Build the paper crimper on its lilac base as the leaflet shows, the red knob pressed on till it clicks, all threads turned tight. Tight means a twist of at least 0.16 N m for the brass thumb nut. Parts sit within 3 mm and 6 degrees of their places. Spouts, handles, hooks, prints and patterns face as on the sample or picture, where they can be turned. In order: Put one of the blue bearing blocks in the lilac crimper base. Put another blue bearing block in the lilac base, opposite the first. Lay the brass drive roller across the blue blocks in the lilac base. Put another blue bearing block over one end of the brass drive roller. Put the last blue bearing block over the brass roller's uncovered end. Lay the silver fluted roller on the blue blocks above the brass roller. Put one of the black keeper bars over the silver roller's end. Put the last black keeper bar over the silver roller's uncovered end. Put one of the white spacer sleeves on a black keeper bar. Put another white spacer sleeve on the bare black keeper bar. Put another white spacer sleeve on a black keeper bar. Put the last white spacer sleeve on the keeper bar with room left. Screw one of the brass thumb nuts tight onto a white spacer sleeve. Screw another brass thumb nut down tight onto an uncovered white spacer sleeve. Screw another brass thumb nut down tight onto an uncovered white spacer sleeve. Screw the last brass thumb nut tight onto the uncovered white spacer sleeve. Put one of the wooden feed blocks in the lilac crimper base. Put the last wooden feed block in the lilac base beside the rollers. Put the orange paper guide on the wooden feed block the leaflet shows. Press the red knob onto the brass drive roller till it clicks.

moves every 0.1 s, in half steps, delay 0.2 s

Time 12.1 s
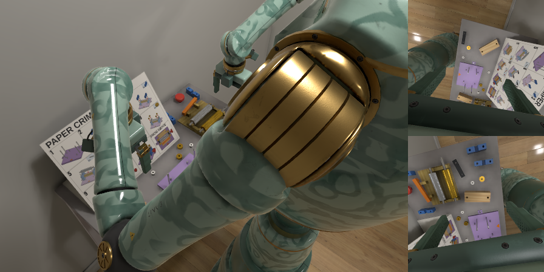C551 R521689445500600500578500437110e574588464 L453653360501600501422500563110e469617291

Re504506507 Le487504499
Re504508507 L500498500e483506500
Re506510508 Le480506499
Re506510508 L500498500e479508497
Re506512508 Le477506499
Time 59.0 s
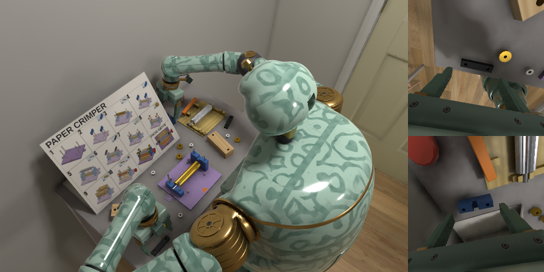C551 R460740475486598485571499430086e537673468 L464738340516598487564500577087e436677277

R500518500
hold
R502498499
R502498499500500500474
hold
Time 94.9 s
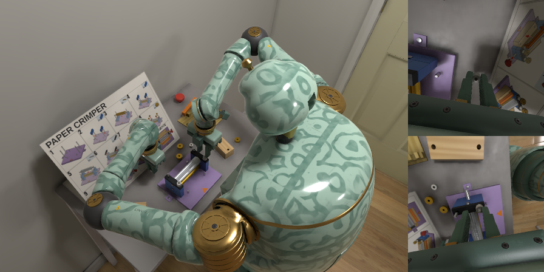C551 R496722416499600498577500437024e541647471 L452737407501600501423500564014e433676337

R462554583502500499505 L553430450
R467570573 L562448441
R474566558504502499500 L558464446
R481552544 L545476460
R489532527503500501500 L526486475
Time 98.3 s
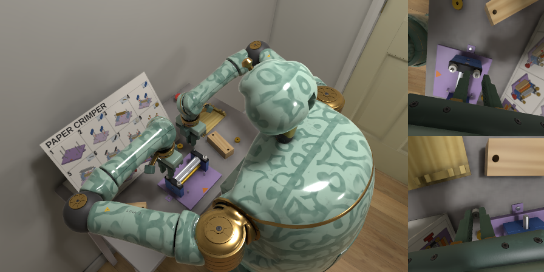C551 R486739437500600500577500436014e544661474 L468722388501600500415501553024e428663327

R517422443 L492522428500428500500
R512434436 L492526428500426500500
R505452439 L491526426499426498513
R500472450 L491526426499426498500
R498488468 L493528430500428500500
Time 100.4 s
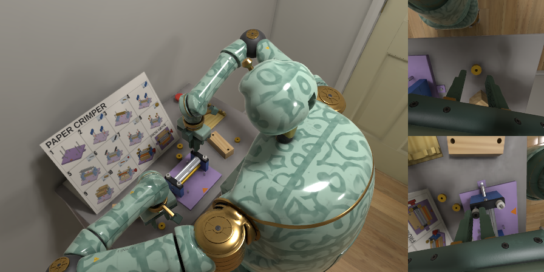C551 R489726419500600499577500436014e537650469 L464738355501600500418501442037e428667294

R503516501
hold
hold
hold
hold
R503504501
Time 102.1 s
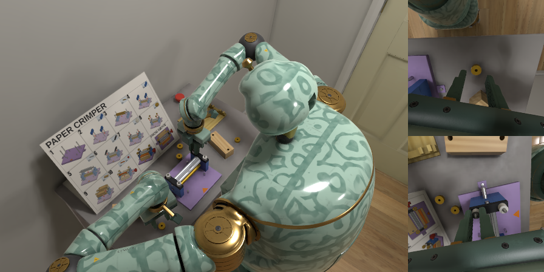C551 R489729419500600500577500436014e537652469 L464738355501600500418501442037e428667294

hold
hold
R500496500
R499476503500496500500
R498456511500488500500
R491458530500466500500
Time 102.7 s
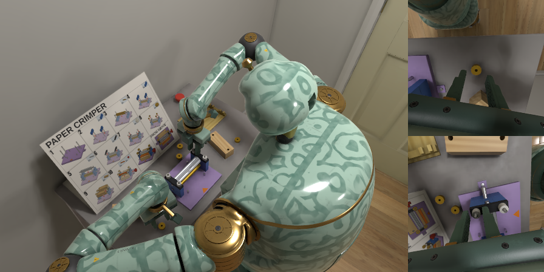C551 R488727419500600500578500437025e537651469 L464738355501600500418501442037e428667294

R484476547500442500500
R473498550500430500500
R463514545501426502513
R456526539503426501500
R458532538503428501500
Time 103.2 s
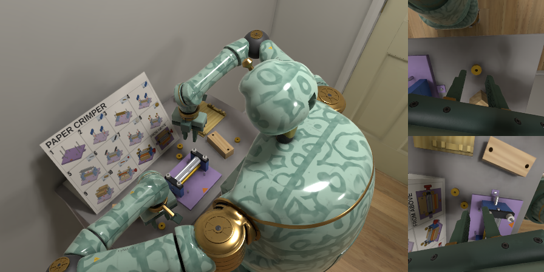C551 R483723429500600499598500481038e540654472 L464738355501600500418501442037e428667294

R464544536501434502500
R469556533501442502500
R482558520501464502500
R492548506501484502500
R499528498
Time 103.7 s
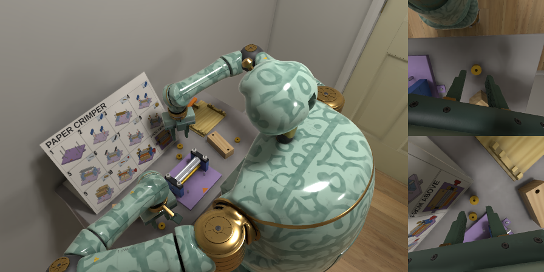C551 R475733438501600500595499532038e538665470 L464738355501600500418501442037e428667294

hold
hold
hold
R500514500
R500528500
R502536499
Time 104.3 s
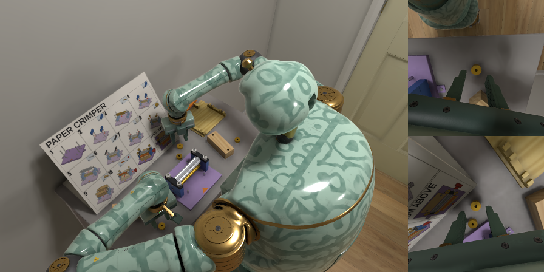C551 R474739438500600500594500535038e538670469 L464738355501600500418501442037e428667294

R502534499
R502530499
R500526500
R500514500
hold
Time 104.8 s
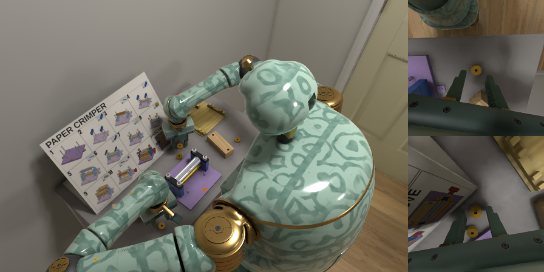C551 R474747438500600500594500535038e538675468 L464738355501600500418501442037e428667294

hold
R502498499500500500474
hold
hold
hold
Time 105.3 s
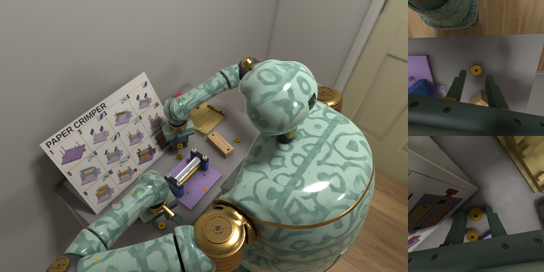C551 R474749438500600500594500535023e538676468 L464738355501600500418501442037e428667294

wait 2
R500476500
R502454499500494500500
R506444494500472500500
R510450486500448500500
R512456482500434500500
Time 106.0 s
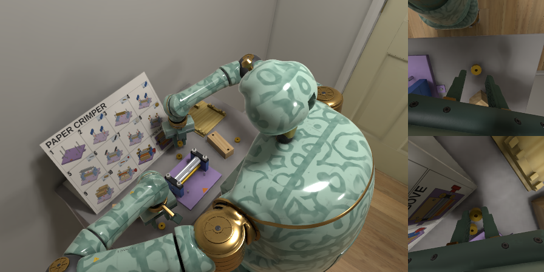C551 R475741438500600500591500542022e538672469 L464738355501600500418501442037e428667294

R515460483500432500500
R515464483500432500500
R513466484500430500500
R513466484502430499500
R513464484502430499500
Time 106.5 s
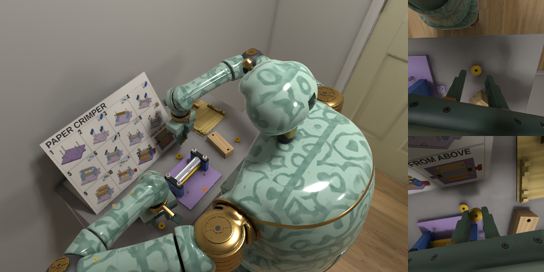C551 R478731433499600500549500587022e540669470 L464738355501600500418501442037e428667294

R514464481499430498500
R514466481499432498500
R517472479500432500500
R519478475500430500500
R523486473500430500500
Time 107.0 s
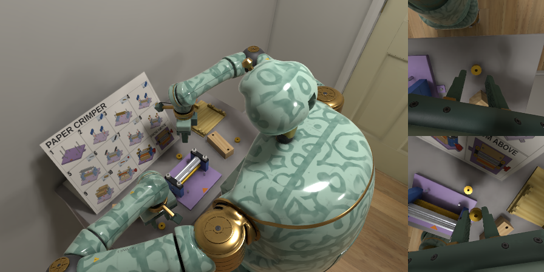C551 R481722428500600500488500599022e540667471 L464738355501600500418501442037e428667294

R523490470500432500500
R525494469500434500500
R523494470499438498500
R519494478499452498500
R512496485500468500500
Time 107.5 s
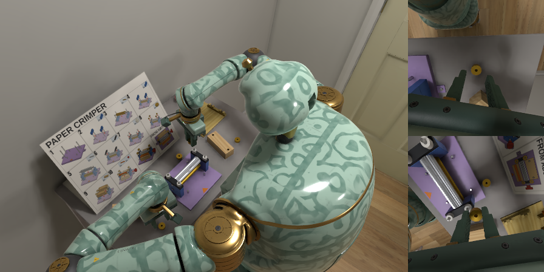C551 R487720422500600500438500578022e540669471 L464738355501600500418501442037e428667294

R507498493500484500500
hold
hold
R500498500500500500500
R500500500
R499514498
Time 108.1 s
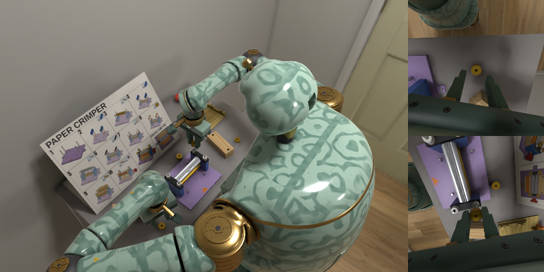C551 R489719419500600500423500564022e540670470 L464738355501600500418501442037e428667294

R499528498
R502528499
R502522499
hold
R500504500
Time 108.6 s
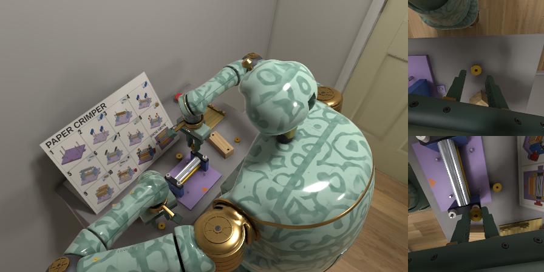C551 R489724419500600500423500564022e540673469 L464738355501600500418501442037e428667294

hold
hold
R500498500501528502500
R500498500501558502500
R500498500500586500500
R500498500500600500500
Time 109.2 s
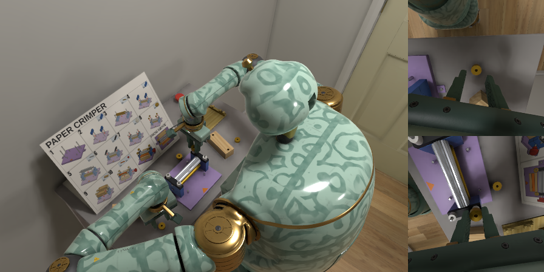C551 R489725419500600500437500578022e540673470 L464738355501600500418501442037e428667294

R500498500500608500500
R500498500500610500500
R500498500500612500500
R500498500500612500500
R500498500500612500500
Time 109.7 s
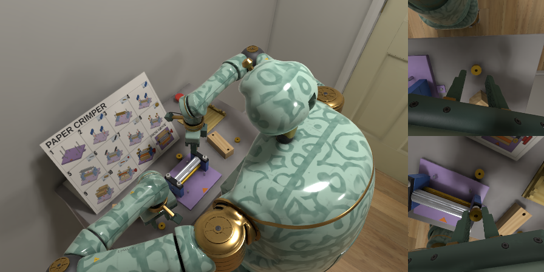C551 R489725419500600500527500596022e539665470 L464738355501600500418501442037e428667294

R500498500500610500500
R500498500500610500500
R500498500500612500500
R500498500500612500500
R500498500500610500500
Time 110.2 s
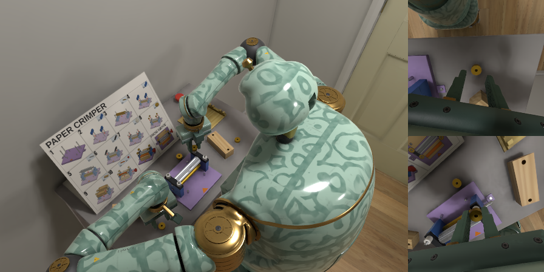C551 R489725419500600500592500539022e538658470 L464738355501600500418501442037e428667294

R500498500500610500500
R500498500500612500500
R500498500500612500500
R500498500500610500500
R500498500500610500500
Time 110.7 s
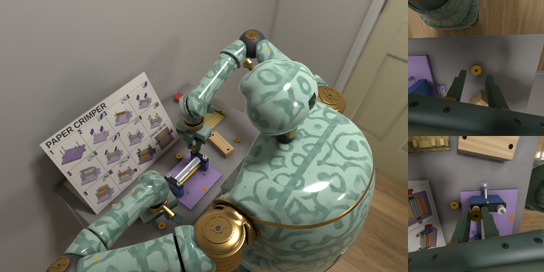C551 R489725419500600500576500435022e536648468 L464738355501600500418501442037e428667294

R500498500500610500500
R500498500500612500500
R500498500500612500500
R500498500500610500500
R500498500500610500500e497470488
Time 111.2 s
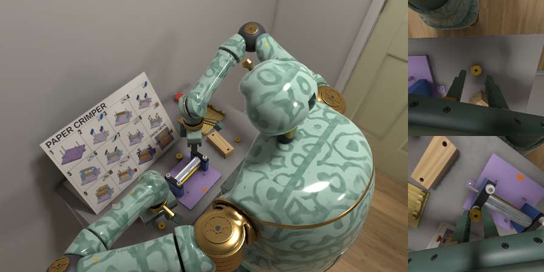C551 R489725419500600500486500401021e534639465 L464738355501600500418501442037e428667294

R500498500500610500500 Le501508494
R500498500500612500500
R500498500500612500500
R502498499500608500500
R502498499500594500500
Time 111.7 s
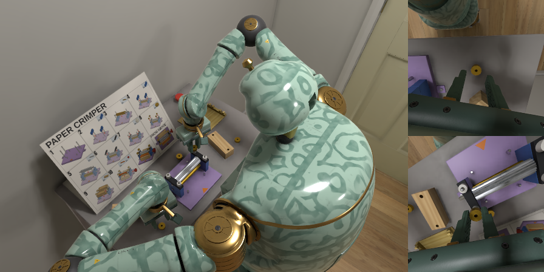C551 R489726419500600500409500459021e533631461 L464738355501600500418501442037e429668293

R500498500500574500500
R500498500500542500500
R500496500500516500500
hold
hold
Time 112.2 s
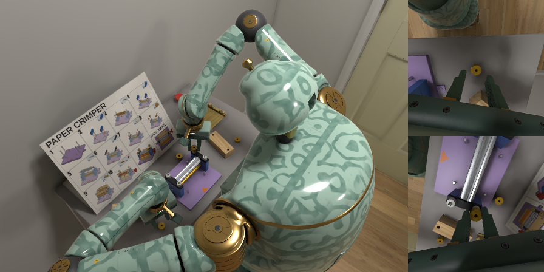C551 R489726419500600500401500512021e531626457 L464738355501600500418501442037e429668293

R500498500500470500510
R500498500500440500500
R500498500500412500500
R502500499500396500500
R502500499500388500500
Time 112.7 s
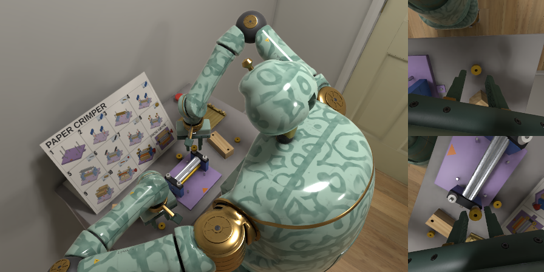C551 R488725419500600500403500475031e532629459 L464738355501600500418501442037e429668293

R502500499500386500500
R502500499500386500500
R500498500500384500500
R500498500500386500500
R500500500500386500500
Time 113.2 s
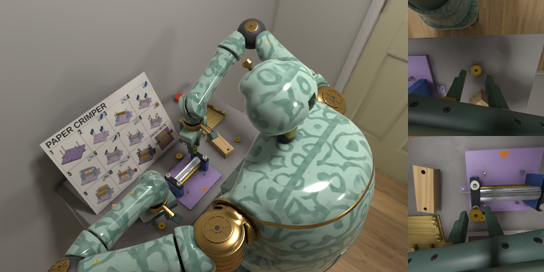C551 R488725419500600500471500404031e535639465 L464738355501600500418501442037e429668293

R502500499500386500500
R502500499500386500500
R502500499500386500500
R500500500501386502500
R500500500501384502500
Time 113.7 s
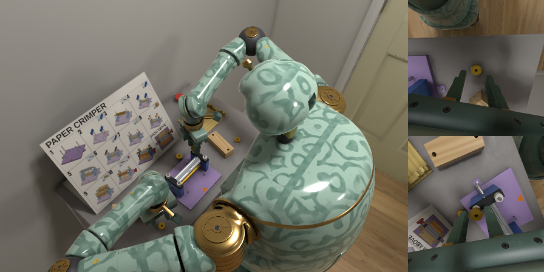C551 R489725419501600500567500426031e536648468 L464738355501600500418501442037e429668293

R502500499500384500500
R502500499500386500500
R500498500500386500500
R500498500500386500500
R500500500500386500500
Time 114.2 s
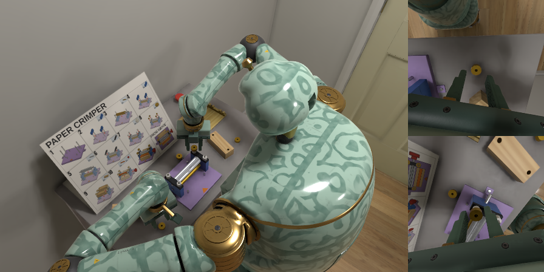C551 R489725419500600500598500520031e538656470 L464738355501600500418501442037e429668293

R502500499501386502500
R502500499501386502500
R502500499500386500500
R500500500500386500500
R500498500500386500500
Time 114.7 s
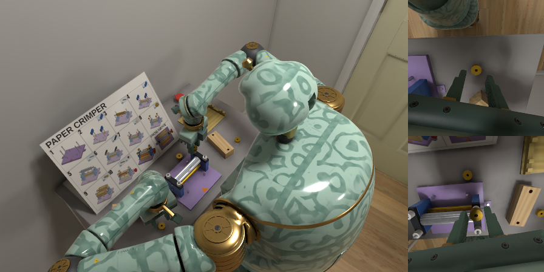C551 R489725419500600500533500594031e539664470 L464738355501600500418501442037e429668293

R500498500500384500500
R502500499500384500500
R502500499500388500500e505540497
R502500499500404500500
R500500500500428500478
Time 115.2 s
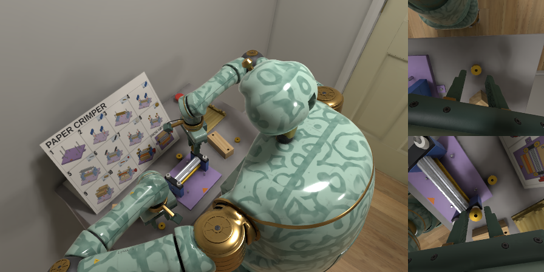C551 R489725419500600500436500577031e540673470 L464738355501600500418501442037e429668293

R500498500501484502500
R501498497500542500500
R499498498500584500500
R499498498500604500500
R500498500500614500500
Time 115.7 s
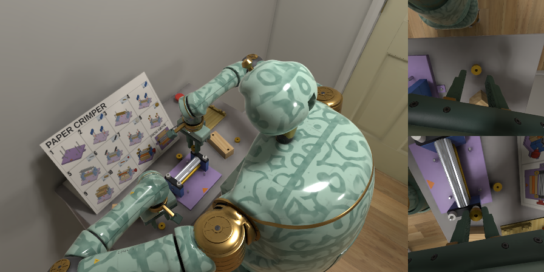C551 R489725419500600500437500577023e540673470 L464738355501600500418501442037e429668293

R502498499500616500500
R502498499500614500500
R502498499500614500500
R501500497500614500500
R501500497500614500500
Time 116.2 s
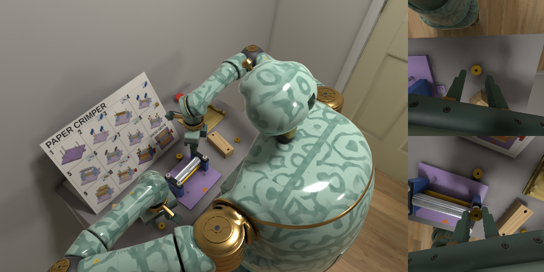C551 R489725419500600500534500594023e539664471 L464738355501600500418501442037e429668293

R501500497500614500500
R501500497500614500500
R501500497500614500500e495476496
R500500500500614500500
R500500500500616500500
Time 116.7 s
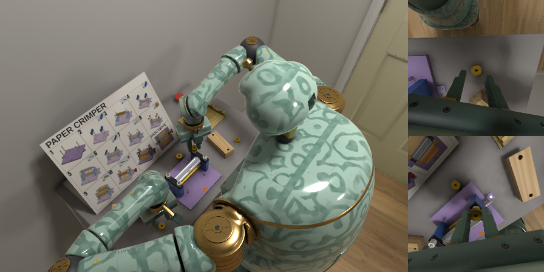C551 R489725419500600500598500520023e538656470 L464738355501600500418501442037e429668293

R499500498500616500500
R499500498500614500500
R499500498500614500500
R499500498500614500500
R500500500498614501500
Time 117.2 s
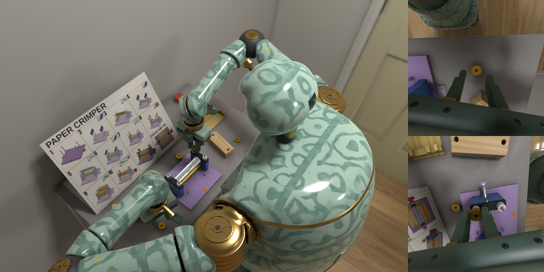C551 R489725419500600501574500433023e536649469 L464738355501600500418501442037e429668293

R500500500498614501500
R500500500500614500500
R500500500500614500500
R500500500500616500500
R500502500500616500500
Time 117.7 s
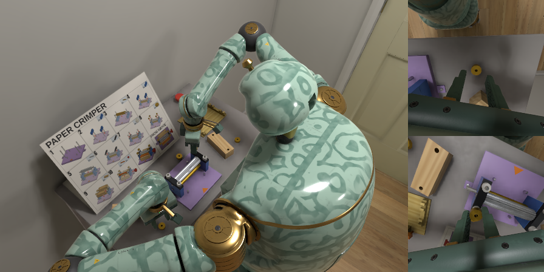C551 R489725419500600500471500404023e535639465 L464738355501600500418501442037e429668293

R500502500500614500500
R502502499500614500500
R502502499500612500500
R502502499500596500500
R502502499500576500500
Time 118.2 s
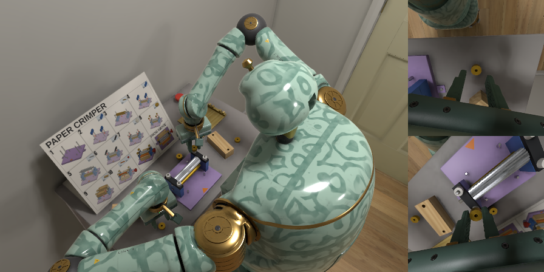C551 R489725419500600500403500476023e532629459 L464738355501600500418501442037e429668293

R502502499500544500500
hold
hold
hold
R500502500500470500510
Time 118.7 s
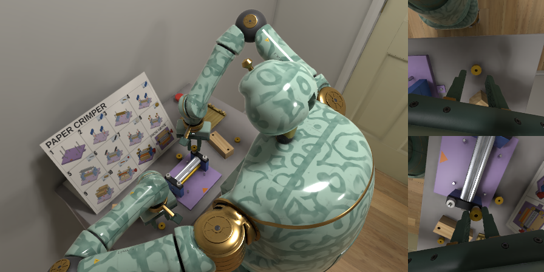C551 R489726419500600500401500512023e531626457 L464738355501600500418501442037e429668293

R500502500500440500509
R500500500500412500500
R500498500500394500500
R500498500500386500500
R500500500500386500500
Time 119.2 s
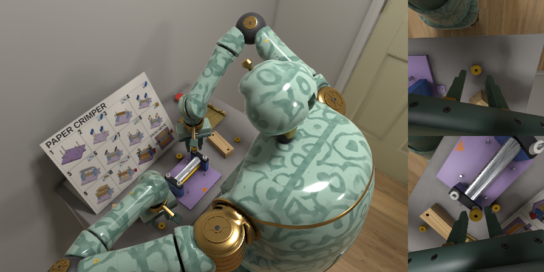C551 R488726419500600500410500456032e533632461 L464738355501600500418501442037e429668293

R502500499500386500500
R502500499500386500500
R502500499500386500500
R500500500500386500500
R500500500500386500500
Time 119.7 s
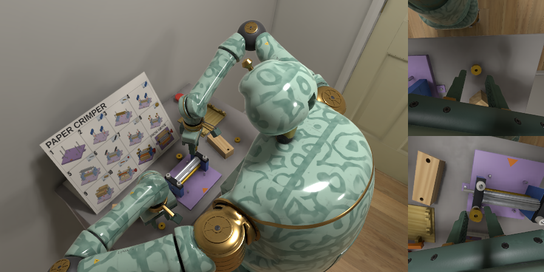C551 R489726419500600500491500400032e535641466 L464738355501600500418501442037e429668293

R500500500500386500500
R500498500501386502500
R502498499501386502500
R502500499500384500500
R502500499500386500500
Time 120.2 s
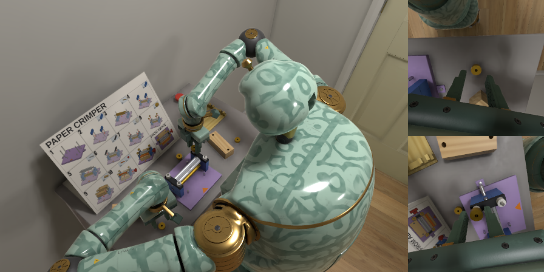C551 R488726419500600500581500442032e537650469 L464738355501600500418501442037e429668293

R500500500500386500500
R500500500500386500500
R500500500500386500500
R502500499501386502500
R502500499501386502500
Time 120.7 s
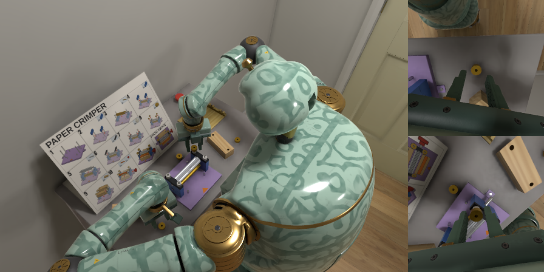C551 R488726419501600500592500540032e538658470 L464738355501600500418501442037e429668293

R502500499500386500500
R500498500500386500500
R500498500500386500500
R500500500500386500500
R502500499500386500500
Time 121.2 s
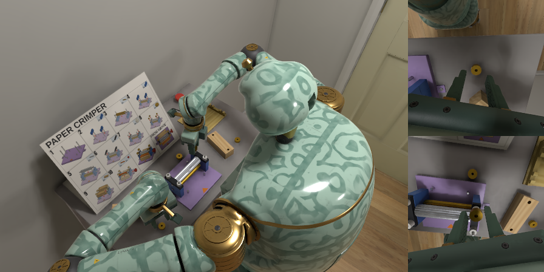C551 R489726419500600500513500599032e539666470 L464738355501600500418501442037e429668293

R502500499500384500500e505540497
R500500500500388500500
R500500500500404500500
R500498500501428502478
R502498499500484500500
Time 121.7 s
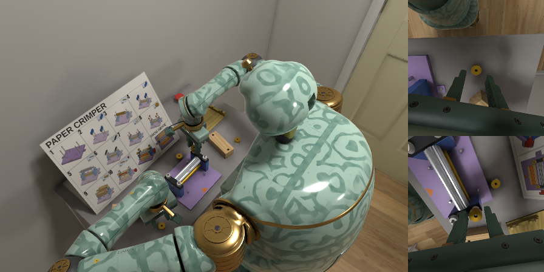C551 R488726419501600500425500566032e540675469 L464738355501600500418501442037e429668293

R500498500500542500500
R500498500500584500500
R500498500500604500500
R502498499500614500500
R502498499500614500500
